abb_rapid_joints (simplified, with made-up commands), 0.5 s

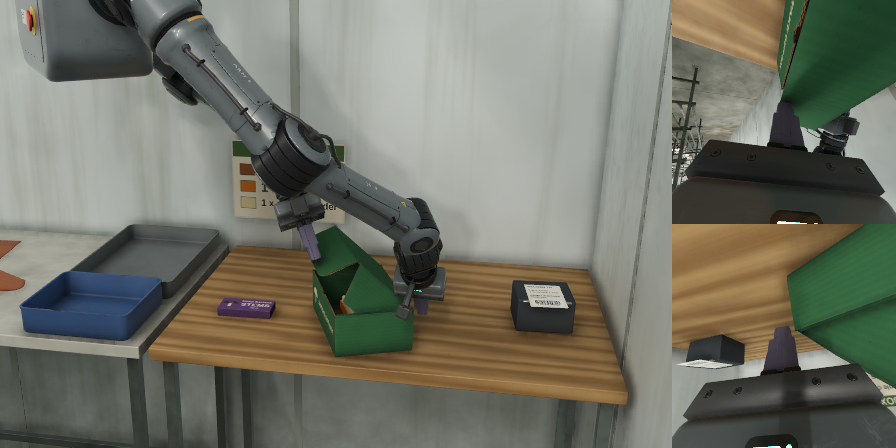R joints 29 35 -50 53 -36 1 27, 558 -276 95, 41 45 -79, -74 68 0, 0. L joints 47 14 -88 83 -36 -18 23, 385 -140 189, 5 -61 -79, 93 -26 26, 0. Torso joints 726. Base. Camera -300 -1474 766, 46 83 -32, 88 -48 1
T_ROB_R: MoveAbsJ [29.4,35.2,-49.8,53.3,-36.1,0.7,27.2], v10, fine, tool0;
T_ROB_R: g_MoveTo 0.0;
T_ROB_L: MoveAbsJ [46.7,14.1,-88.5,82.5,-36.1,-18.5,22.8], v10, fine, tool0;
T_ROB_L: g_MoveTo 0.0;
Set_torso [726.2];
Set_base [0.0,0.0,0.0];

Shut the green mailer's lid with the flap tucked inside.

T_ROB_R: MoveAbsJ [31.2,42.1,-50.8,75.3,-47.3,-6.1,28.3], v300, fine, tool0;
